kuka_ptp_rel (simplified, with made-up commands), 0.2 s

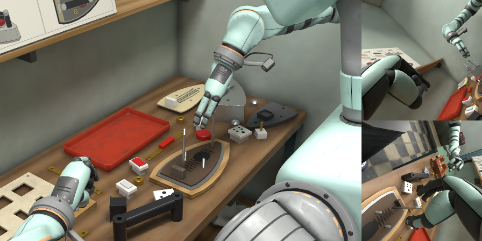R joints 96 92 -78 129 -74 54 108, 425 -179 158, 30 3 -95, -18 98 -2, 45, tips 13 10 104, 20 68 105, 6 68 105. L joints 33 79 -35 125 14 24 47, 450 131 166, 33 -78 -53, -20 49 -85, 0, tips 18 -37 67, 15 -39 104, 5 -37 62. Torso joints 172. Base. Camera -43 596 650, 49 -72 -49, -82 -58 3

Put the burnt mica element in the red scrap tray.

R: PTP_REL {A1 0.86, A2 -5.33, A3 -4.16, A4 6.50, A5 -31.09, A6 -7.03, A7 41.33}
R: GRIP(44.8)
